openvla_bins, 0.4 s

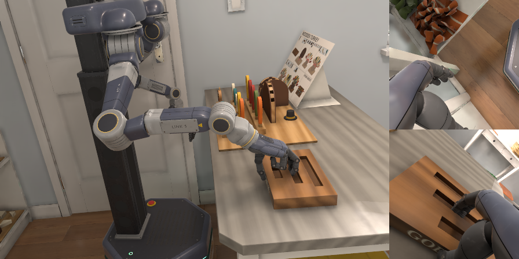R 233 123 967, 25 89 38, 97 -23 -9, 63, tips 15 9 125, 22 87 125, 6 86 125, -10 41 57, -22 41 52. L -74 33 1834, -32 84 43, -94 -35 -2, 96, tips 15 12 123, 21 -106 124, 4 -106 125, -13 -107 122, -28 -104 102. Base. Camera 1310, -11 -91 -40

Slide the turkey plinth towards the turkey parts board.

89 120 158 129 123 127 126 127 128 129 128 128 128 128 128 128 128 129 127 128 128 128 128 128 128 128 128 128 255 128 128 128 128 128 128 128 128 128 128 128 128 128 128 128 128 128 128
